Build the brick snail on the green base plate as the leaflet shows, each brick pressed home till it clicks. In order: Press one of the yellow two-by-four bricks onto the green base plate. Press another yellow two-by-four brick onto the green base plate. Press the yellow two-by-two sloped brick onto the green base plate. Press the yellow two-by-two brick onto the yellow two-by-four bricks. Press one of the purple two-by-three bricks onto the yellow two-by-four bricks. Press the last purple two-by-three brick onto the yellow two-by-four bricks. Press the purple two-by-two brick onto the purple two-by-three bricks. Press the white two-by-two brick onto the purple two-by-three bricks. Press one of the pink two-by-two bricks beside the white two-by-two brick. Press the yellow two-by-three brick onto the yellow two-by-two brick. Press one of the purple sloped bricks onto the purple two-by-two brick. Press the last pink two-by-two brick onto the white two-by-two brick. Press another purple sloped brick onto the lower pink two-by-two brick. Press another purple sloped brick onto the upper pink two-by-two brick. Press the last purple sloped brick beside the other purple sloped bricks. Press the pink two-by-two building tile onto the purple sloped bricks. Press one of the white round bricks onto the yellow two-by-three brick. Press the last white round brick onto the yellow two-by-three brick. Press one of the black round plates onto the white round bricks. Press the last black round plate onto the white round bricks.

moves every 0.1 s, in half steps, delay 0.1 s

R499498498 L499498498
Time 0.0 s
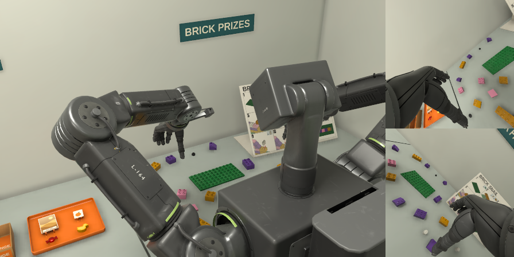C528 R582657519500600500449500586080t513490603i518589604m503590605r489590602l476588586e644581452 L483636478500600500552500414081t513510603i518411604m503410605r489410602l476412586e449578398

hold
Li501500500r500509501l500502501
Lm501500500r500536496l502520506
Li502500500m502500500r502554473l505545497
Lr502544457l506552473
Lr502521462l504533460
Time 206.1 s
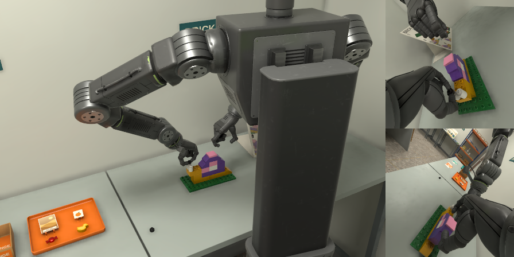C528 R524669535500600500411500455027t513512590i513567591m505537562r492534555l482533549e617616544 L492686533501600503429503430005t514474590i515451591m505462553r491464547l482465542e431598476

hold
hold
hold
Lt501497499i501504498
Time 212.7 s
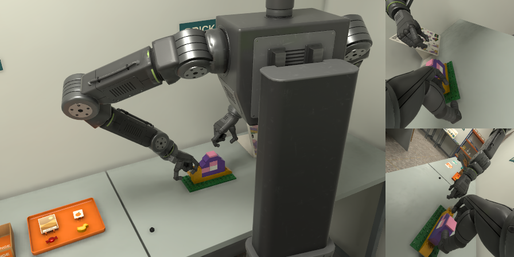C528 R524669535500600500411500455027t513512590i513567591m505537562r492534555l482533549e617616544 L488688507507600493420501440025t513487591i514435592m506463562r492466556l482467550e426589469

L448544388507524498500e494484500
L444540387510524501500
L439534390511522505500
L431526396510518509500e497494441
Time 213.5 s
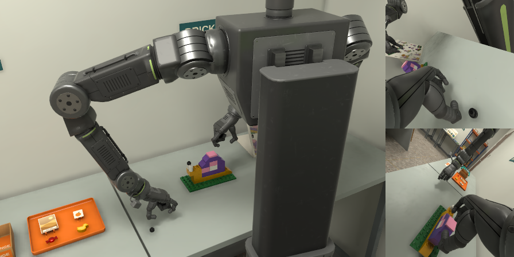C528 R524669535500600500411500455027t513512590i513567591m505537562r492534555l482533549e617616544 L467699474502600500409502458025t513487591i514435592m506463562r492466556l482467550e425585458

L475530478
hold
hold
hold
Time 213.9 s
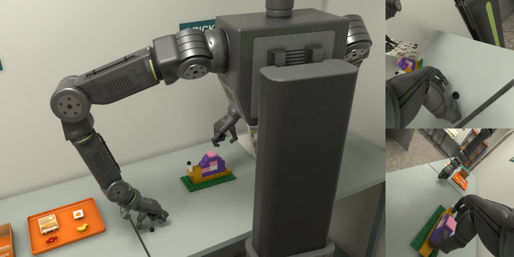C528 R524669536500600500411500455027t513512590i513567591m505537562r492534555l482533549e617616544 L463703471500600500409500458025t513487591i514435592m506463562r492466556l482467550e426588459

hold
L502506499500498500500t500498500i500503500
L502514499t500496500i500505500
L502520499i500505500
L501522498t500497500i500505500
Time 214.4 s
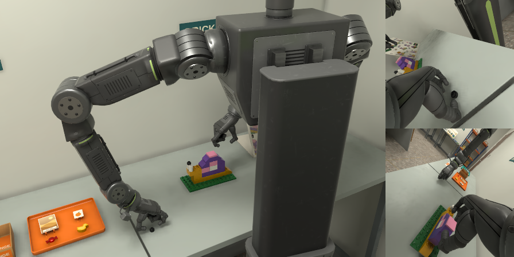C528 R524669535500600500411500455027t513512590i513567591m505537562r492534555l482533549e617616544 L463704470500600500409500458022t514485591i514437592m506463562r492466556l482467550e426589459

L501516498t500498500i500505500
L502512499t501498500i501505500
Lt501497500i501505501
L501508498t501496500i501504501
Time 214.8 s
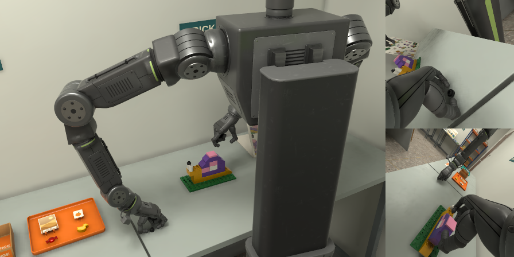C528 R524669535500600500411500455027t513512590i513567591m505537562r492534555l482533549e617616544 L463707471500600500409500458016t514482590i514443591m506463562r492466556l482467550e427591460

Li500504501
L499508498t500496500i500504501
L499510498t500496501i500504501
Lt500496501
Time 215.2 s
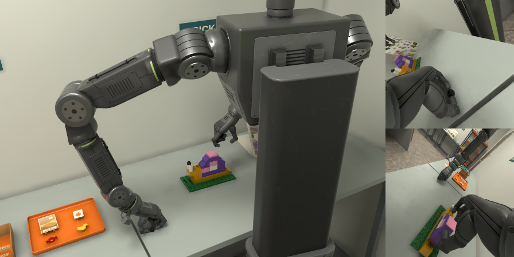C528 R524669535500600500411500455027t513512590i513567591m505537562r492534555l482533549e617616544 L463707471500600500409500458009t514478590i515449590m506463562r492466556l482467550e427592460

L499510498t500496501i500503502
L499512498t501500501i500499501
Lt500498500i500501500m500500499r500500499l500500499
Lt501497499i501503499m500500497r500500497l500500498
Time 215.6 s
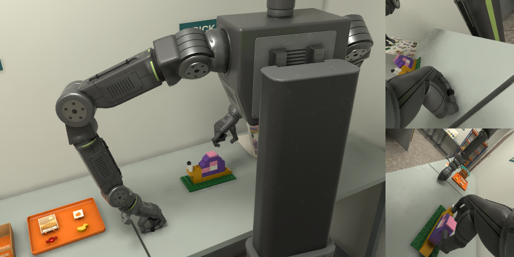C528 R525669535500600500411500455027t513512590i513567591m505537562r492534555l482533549e617616544 L463707471500600500409500458006t514475589i515450590m506463562r492466556l482467550e427592460

L499512498
L502508499m500500497l501500498
L514492502t500498500i500504500m500500497r500500498l501499498
L533472510501500498500
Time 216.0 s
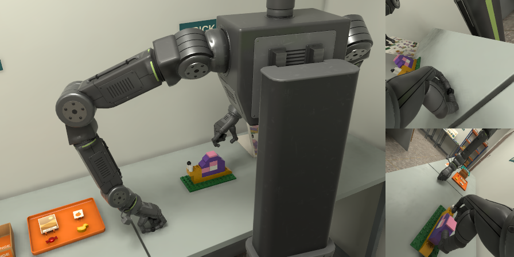C528 R524669535500600500411500455027t513512590i513567591m505537562r492534555l482533549e617616544 L463707471500600500409500458005t515474589i516450590m506463558r492466553l483467547e427592460

L565454526502500488500m500500497r500500498l500500498
L590444541502500480500t500496499i501505499r500500498l500500498
L608446557504502474500m500500498r500500498
L610450571506502475500m500500498r500500498l500500498
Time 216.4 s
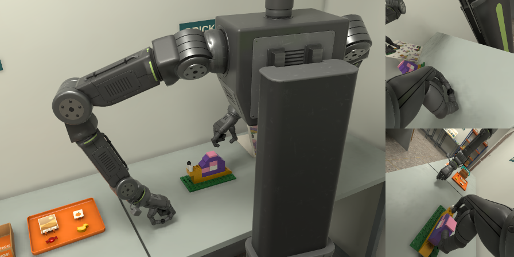C528 R524669535500600500411500455027t513512590i513567591m505537562r492534555l482533549e617616544 L473701475507600501410506458005t514474590i515450591m506463555r492466550l483467545e426589460

L604454585506502481500t501495498i501505497r499500498l500499499
L594458599505500491500
L579458611503500503500m500499499r500499499l500499499
L566458622502500513500
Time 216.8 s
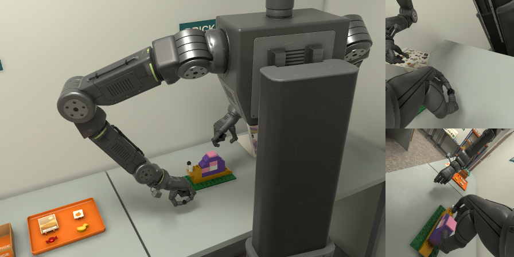C528 R524669535500600500411500455027t513512590i513567591m505537562r492534555l482533549e617616544 L490694490516599503410516459005t515474590i516450591m506463554r491466548l482466544e426591465

L545454628500502521500
L523454632498502522500e509482595
L505456625496500520500r499499499l500499500e510464605
L492464612495500515500e516454609
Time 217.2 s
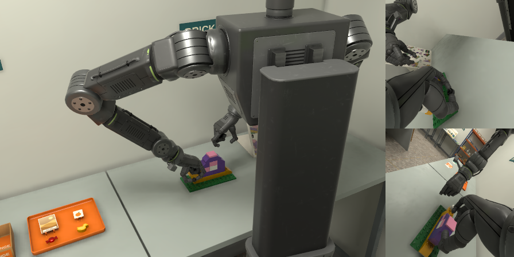C528 R524669535500600500411500455027t513512590i513567591m505537562r492534555l482533549e617616544 L496687512506600502409506459005t515474590i516450591m506462553r492465548l482466543e428591477

L486478590e518452599
L486490569498500506500e521460583
L490498541e518478553
L496500520499500502500
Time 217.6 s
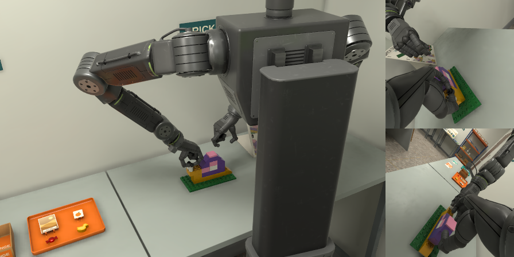C528 R524669536500600500411500455027t513512590i513567591m505537562r492534555l482533549e617616544 L494683526501600500409501459005t515474590i516450591m506462553r491465547l482465543e430584493

hold
hold
hold
L499502502503500497500
L498506506506500495500
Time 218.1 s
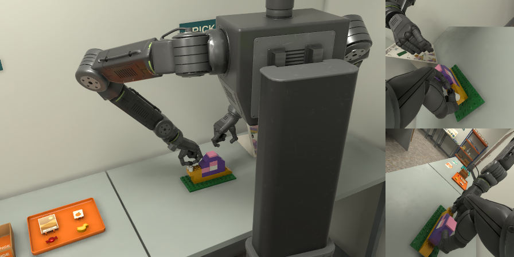C528 R524669535500600500411500455027t513512590i513567591m505537562r492534555l482533549e617616544 L493684528500600500409500459005t515474590i516450591m506462553r491465547l482465543e431582497

L498508506506500495500
L501508502503500497500
L502506501
L502504499
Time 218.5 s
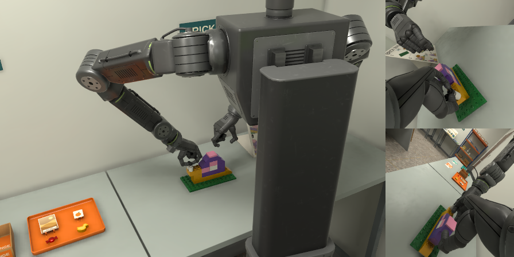C528 R524669535500600500411500455027t513512590i513567591m505537562r492534555l482533549e617616544 L493685529503600503409503459005t515474590i516450591m506462553r491465547l482465543e432583497

L504502499
L504502499
L504504499
L502506499
